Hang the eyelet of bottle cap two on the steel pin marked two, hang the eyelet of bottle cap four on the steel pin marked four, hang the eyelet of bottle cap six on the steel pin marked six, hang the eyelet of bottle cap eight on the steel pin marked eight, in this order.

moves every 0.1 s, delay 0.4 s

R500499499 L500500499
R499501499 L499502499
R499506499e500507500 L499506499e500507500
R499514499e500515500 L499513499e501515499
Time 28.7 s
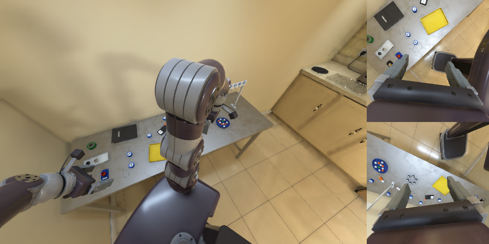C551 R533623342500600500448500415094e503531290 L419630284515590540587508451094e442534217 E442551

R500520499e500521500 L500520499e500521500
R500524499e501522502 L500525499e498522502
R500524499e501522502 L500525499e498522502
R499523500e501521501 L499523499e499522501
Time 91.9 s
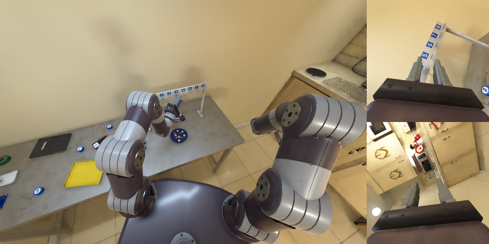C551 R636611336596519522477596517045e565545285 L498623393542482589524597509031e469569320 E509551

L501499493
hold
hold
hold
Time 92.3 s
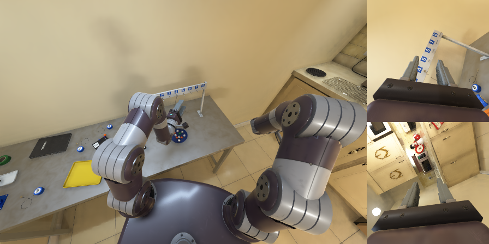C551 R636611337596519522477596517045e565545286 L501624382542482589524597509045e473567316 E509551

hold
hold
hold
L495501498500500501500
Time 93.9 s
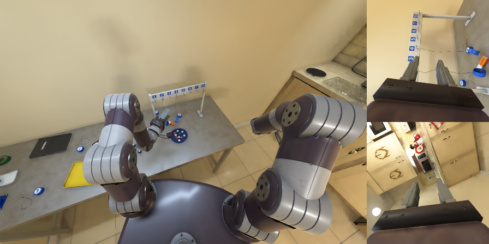C551 R636611337596519522477596517045e565545285 L476637375542503591483598505046e452567316 E509551

L454525493496504523500
L457525499495505523500
L462524508495506523503
L470521519496507523500
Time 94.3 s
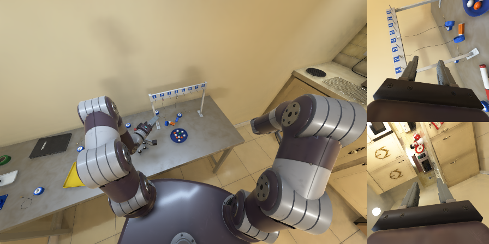C551 R636611337596519522477596517045e565545285 L456648371541520589451587502048e435568312 E509551

L478518529496507522500
L486516539495507521500
L491514546495508521500
L494512549495509520500
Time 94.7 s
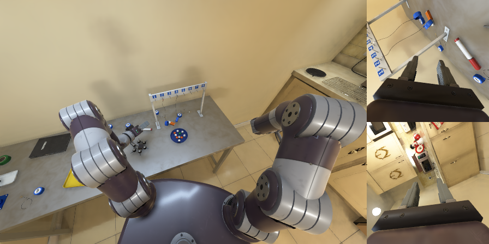C551 R636611337596519522477596517045e565545286 L438659371538538584425566504051e425570309 E509551

L496511550495509519500
L498512550496509518500
L501513548496510517500
L507513546496510516500
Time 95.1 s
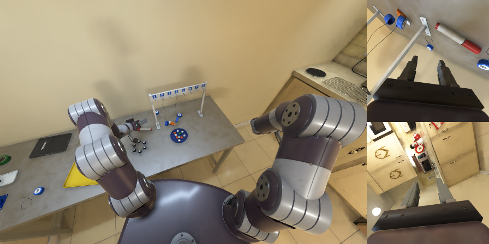C551 R636611337596519522477596517045e565545286 L431667386534554577409541511051e426573317 E509551

L513514543496509515500
L522514539497507512500
L528514534498505508500
L528512527499503505500
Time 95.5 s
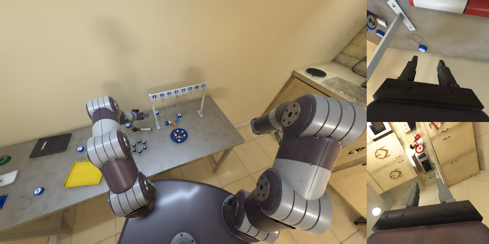C551 R636611337596519522477596517045e565545285 L429674407530567568405518524051e430580328 E509551

L526510520
L520506514501500501500
L514503509501500500500
L509501504
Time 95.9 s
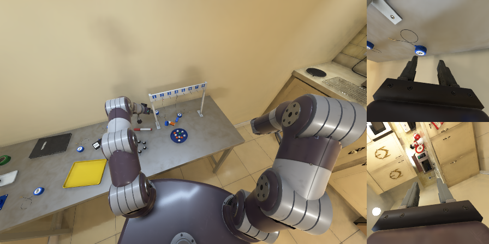C551 R636611336596519522477596517045e565545285 L436681423525576561406502535051e437590338 E509551

hold
hold
hold
hold
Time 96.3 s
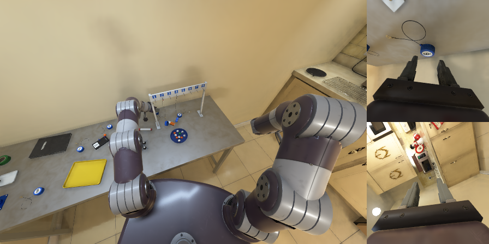C551 R636611336596519522477596517045e565545285 L444685430523577560407500536051e442597342 E509551

hold
hold
L501498498
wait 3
L500500499
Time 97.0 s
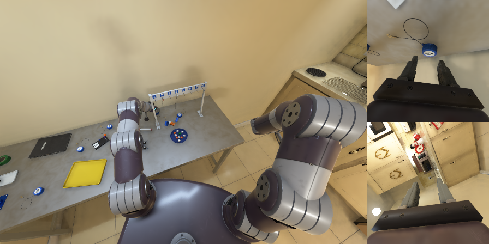C551 R636611336596519522477596517045e565545285 L445685430524576560407500536051e442597342 E509551

L500502499
L500503499
L500504499
L500504499
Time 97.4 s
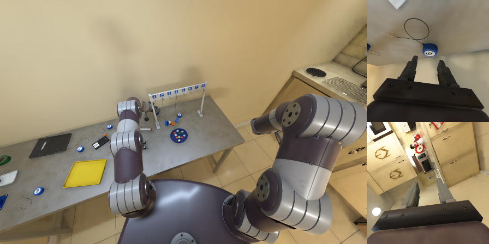C551 R636611336596519522477596517045e565545285 L445685430524576560407500536051e442597342 E509551

L500504499
L500504499499500500500
L500505499
L501505499
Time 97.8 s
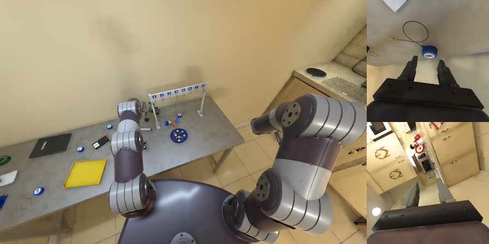C551 R636611336596519522477596517045e565545285 L445687430524576560407500536051e442598342 E509551

L501505498
L500504498
L500503499
L500502499
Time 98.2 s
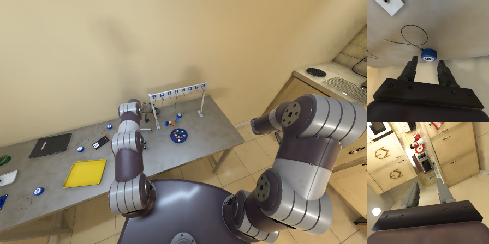C551 R636611336596519522477596517045e565545285 L445689430524577559407501536051e442600342 E509551

hold
hold
hold
L500499499501500500479
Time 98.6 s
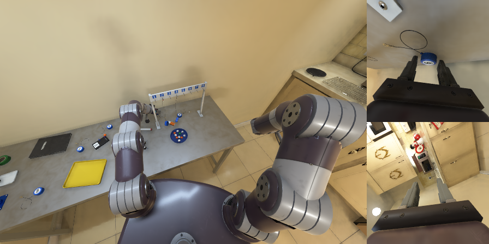C551 R636611336596519522477596517045e565545285 L445691430524577559407501536051e442602343 E509551

hold
L500499499500500500500
hold
L500497498
L498496496500500500493
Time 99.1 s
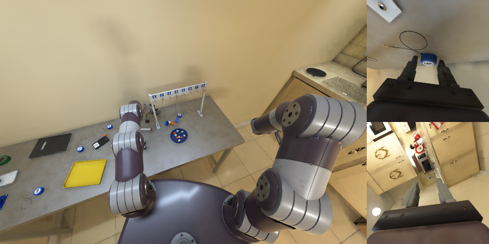C551 R636611336596519522477596517045e565545285 L445691430524577560407500536048e442603343 E509551

L495493495500500500504
L491489493
L488485490
L485481488
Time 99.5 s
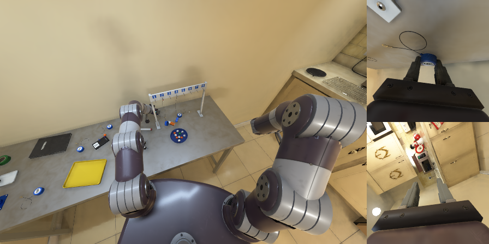C551 R636611336596519522477596517045e565545285 L445691430524577560407500536037e442603343 E509551

L481477486500500501500
L478473484
L477472481
L478472480
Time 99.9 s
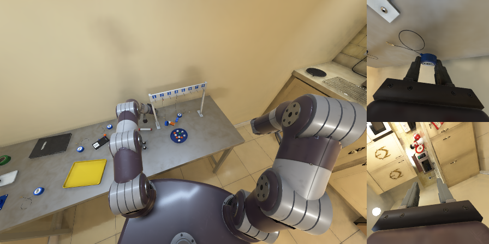C551 R636611336596519522477596517045e565545285 L441687428524576560407500536037e440598341 E509551

L482475478
L488479475
L495483473
L501488471
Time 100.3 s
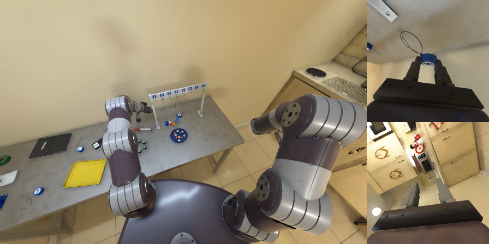C551 R636611336596519522477596517045e565545285 L434678423523576560407499536037e435587337 E509551

L508493468
L515498466
L521502464
L525504463
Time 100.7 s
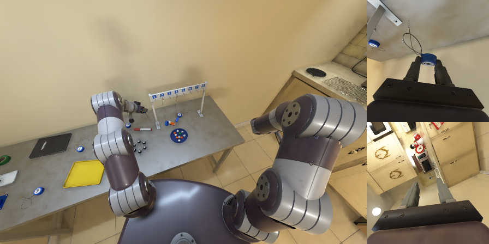C551 R636611336596519522477596517045e565545285 L427668412523576560407500536037e432576330 E509551

L526506463
Re500500501 L527506463e514495481
L526507463
L526509464
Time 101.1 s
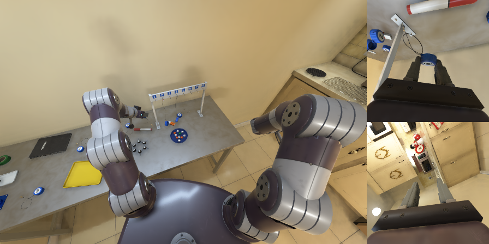C551 R636611336596519522477596517045e565545285 L432667399523576560407499536037e435568323 E509551

L523511468
L519516473
L515520478
L511523482
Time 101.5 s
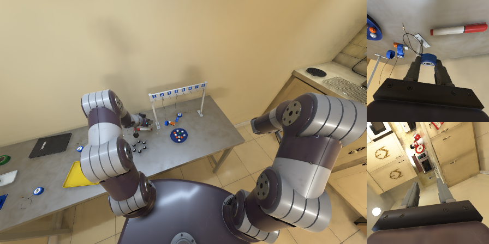C551 R636610337596519522477596517045e565544285 L442669383523576560407499536037e441564315 E509551

L507524487
L504524492
L501522496
L499519498
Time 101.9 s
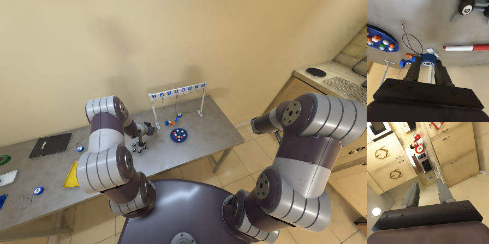C551 R636610337596519522477596517045e565544286 L451675372523577560407500536037e445567311 E509551

L498515499500500500500
L498509500
L499505500
hold
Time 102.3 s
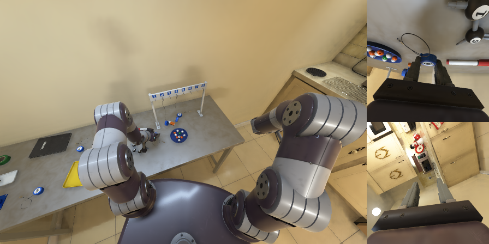C551 R636610337596519522477596517045e565544286 L453686369523577560407500537037e445575314 E509551

hold
hold
L501499499500500500519
L501498499
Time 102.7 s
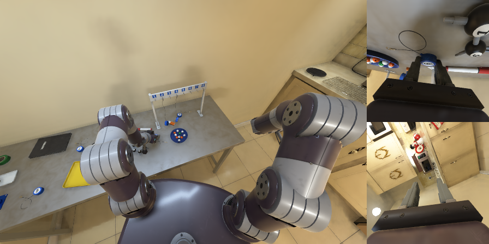C551 R636610337596519522477596517045e565544285 L452691369524577560407500537037e444579316 E509551

L500494498
L499489496
L497482492
L494476486
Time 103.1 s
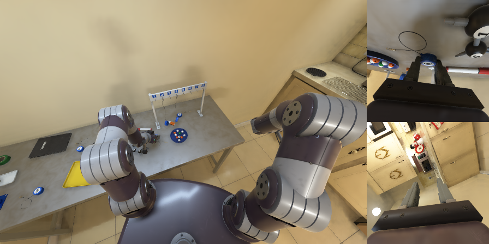C551 R636610337596519522477596517045e565544286 L452691369523577560407500537041e444579316 E509551

L491471479
L490470473
L489473472
L490479474
